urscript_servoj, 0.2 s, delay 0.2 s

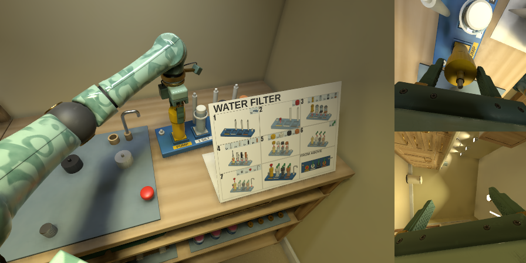R joints 5 21 -120 33 -64 109 -150, -191 -203 744, -79 54 29, 0 -47 88, 110. L joints 68 28 -48 70 107 -135 -149, 574 255 1013, 1 1 -100, -74 -67 -1, 65. Torso joints 386. Base. Camera 127 27 1426, 67 23 -71, 33 -94 0
servoj([0.0897, 0.3656, -2.0935, 0.5711, -1.1164, 1.9030, -2.6219]) # right
rq_move(0) # right
servoj([1.1884, 0.4854, -0.8381, 1.2304, 1.8616, -2.3530, -2.5966]) # left
rq_move(104) # left
set_torso([0.386])
set_base([0.000, 0.000, 0.0000])

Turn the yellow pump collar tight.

servoj([1.2203, 0.5072, -0.9093, 1.2260, 1.8814, -2.2973, -2.1076]) # left
set_base([0.000, 0.000, 0.0001])
